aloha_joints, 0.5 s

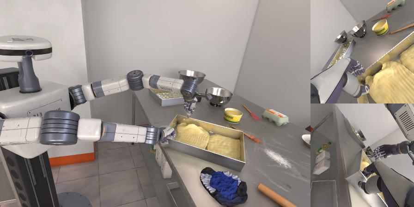R joints 107 -11 -126 57 -164 -21 -98, 611 270 45, 30 39 -87, -8 92 39, 0, tips 14 42 124, 23 55 125, 6 55 125, -10 43 56, -22 41 51. L joints 110 36 -112 49 68 -100 91, 669 487 130, -5 7 -100, -6 -100 -7, 39, tips 15 -20 124, 21 -74 126, 4 -74 125, -13 -74 121, -28 -77 110. Torso joints 600. Base. Camera 794 -441 573, -33 86 -40, 92 38 8
[1.921, 0.631, -1.949, 0.860, 1.178, -1.746, 1.594, 0.41, 0.015, -0.020, 0.124, 0.021, -0.074, 0.126, 0.004, -0.074, 0.125, -0.013, -0.074, 0.121, -0.028, -0.077, 0.110, 1.859, -0.195, -2.205, 0.994, -2.864, -0.369, -1.712, 0.00, 0.014, 0.042, 0.124, 0.023, 0.055, 0.125, 0.006, 0.055, 0.125, -0.010, 0.043, 0.056, -0.022, 0.041, 0.051, 0.600, 0.000, 0.000, 0.000]

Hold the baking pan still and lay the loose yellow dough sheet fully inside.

[2.126, 0.894, -1.963, 1.311, 1.181, -1.928, 1.687, 0.41, 0.015, -0.019, 0.124, 0.021, -0.073, 0.126, 0.004, -0.074, 0.125, -0.013, -0.074, 0.121, -0.027, -0.076, 0.110, 1.857, -0.195, -2.205, 0.992, -2.865, -0.370, -1.714, 0.00, 0.016, 0.060, 0.116, 0.021, 0.044, 0.121, 0.006, 0.047, 0.121, -0.010, 0.042, 0.056, -0.022, 0.041, 0.051, 0.601, 0.000, 0.000, 0.000]
